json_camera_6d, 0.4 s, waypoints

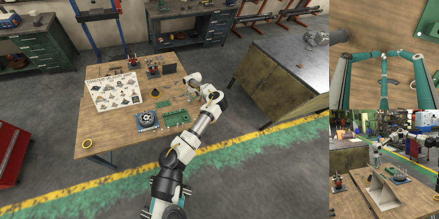R 243 -87 1215, 0 55 83, -100 1 0, 16, tips 0 -16 198, 12 7 199, -12 8 199. Base. Head -76 56. Camera 987, 0 -55 -83
{"arm": {"position": [0.243, -0.087, 1.215], "rotation": [0.011, 0.832, -0.555, -1.000, 0.011, -0.004], "gripper": 0.016, "thumb": [0.000, -0.016, 0.198], "index": [0.012, 0.007, 0.199], "middle": [-0.012, 0.008, 0.199]}, "base": [0.000, 0.000, 0.000], "head": [-1.325, 0.977]}

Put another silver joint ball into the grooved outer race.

{"arm": {"position": [0.110, -0.053, 1.152], "rotation": [0.012, 0.832, -0.555, -1.000, 0.012, -0.003], "gripper": 0.002, "thumb": [0.000, -0.002, 0.194], "index": [-0.006, -0.003, 0.192], "middle": [0.005, -0.003, 0.192]}, "base": [0.000, 0.000, 0.000], "head": [-1.325, 0.977]}
